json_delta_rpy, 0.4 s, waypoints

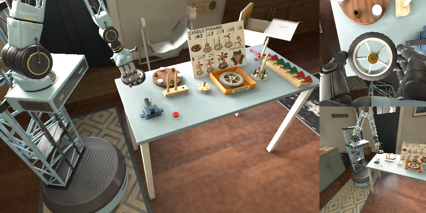R 390 324 108, 31 10 -94, 31 -95 0, 142, tips 0 -83 177, 30 75 180, 0 82 178, -30 80 178. Base. Camera 696 -636 803, -11 70 -70, 99 13 -3

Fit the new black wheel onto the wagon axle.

{"arm": {"position": {"x": 40.4, "y": -63.0, "z": 57.7}, "rotation": {"roll": -0.3, "pitch": 1.2, "yaw": -17.5}, "grip": 0.83, "thumb": {"thumb_x": 0.0, "thumb_y": 18.1, "thumb_z": 4.1}, "index": {"index_x": 0.0, "index_y": -3.3, "index_z": 0.8}, "middle": {"middle_x": 0.0, "middle_y": -12.9, "middle_z": 3.0}, "ring": {"ring_x": 0.0, "ring_y": -10.9, "ring_z": 3.0}}, "base": {"forward": 0.6, "left": 0.0, "turn_left": 0.0}}
